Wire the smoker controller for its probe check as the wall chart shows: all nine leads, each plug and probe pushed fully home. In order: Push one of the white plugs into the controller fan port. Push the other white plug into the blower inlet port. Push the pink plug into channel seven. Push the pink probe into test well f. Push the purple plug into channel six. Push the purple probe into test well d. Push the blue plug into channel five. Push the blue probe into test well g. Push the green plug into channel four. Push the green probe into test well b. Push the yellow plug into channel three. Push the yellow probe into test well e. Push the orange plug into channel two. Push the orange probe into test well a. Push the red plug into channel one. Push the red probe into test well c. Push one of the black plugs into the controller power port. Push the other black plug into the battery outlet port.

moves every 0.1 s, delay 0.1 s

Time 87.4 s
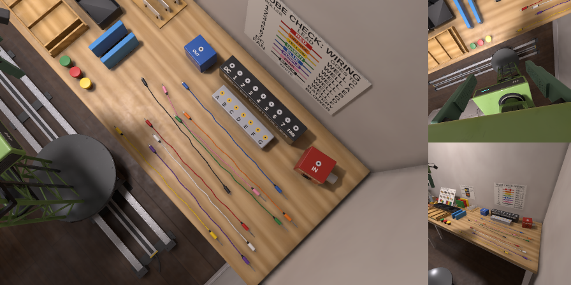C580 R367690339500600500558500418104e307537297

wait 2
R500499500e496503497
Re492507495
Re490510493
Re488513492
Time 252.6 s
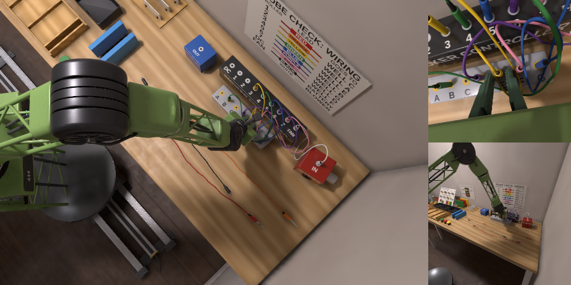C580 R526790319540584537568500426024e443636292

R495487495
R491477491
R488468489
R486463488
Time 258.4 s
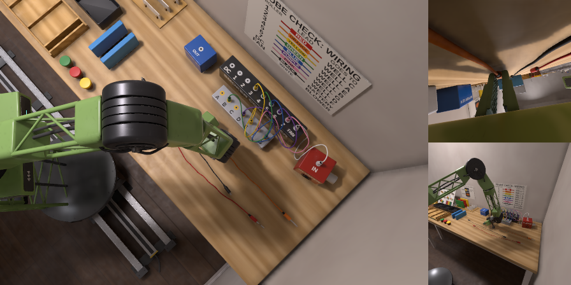C580 R464801331444557560427500431011e456658291

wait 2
R500498501
R500492501
R500479501
R502468501498499498500
R510461504494496494500
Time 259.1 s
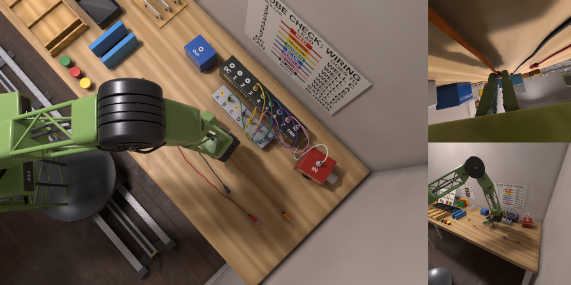C580 R464795332444558559427500431011e452651292

R519458507490493490500
R530457512485490483500
R540457515481487477500
R544456518479485473500
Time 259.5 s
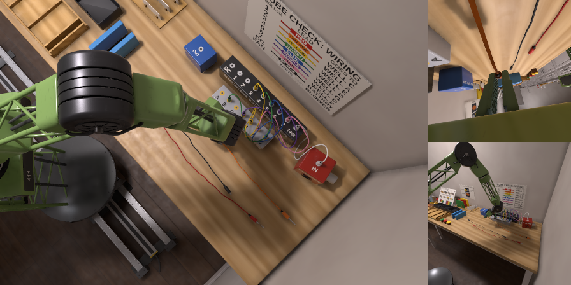C580 R474777335451577541436500423011e438631303

R547457518480485470500
R548460518482485468500
R548466517483485468500
R544479516486486470500
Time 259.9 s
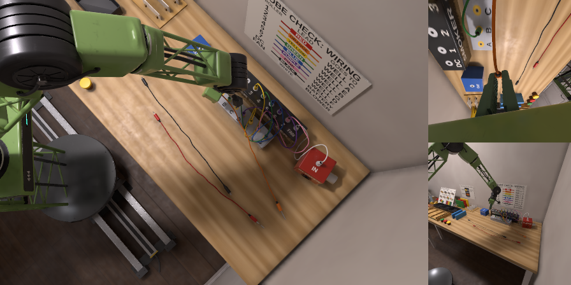C580 R494759342485598508455500411011e422616317

R540490515489488472500
R535496513491489475500
R528499512494491479500
R523500510495492482500
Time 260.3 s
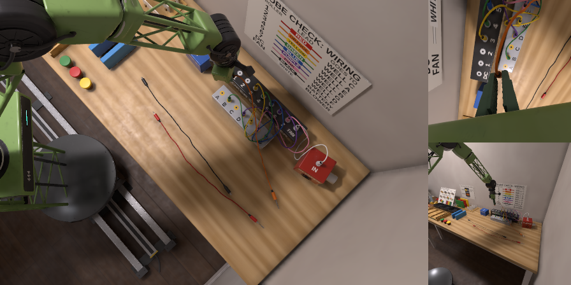C580 R510755348523597493472500404011e417614325

R520501508496493485500
R516502507497495487500
R514502506498495489500
R513503506499495490500
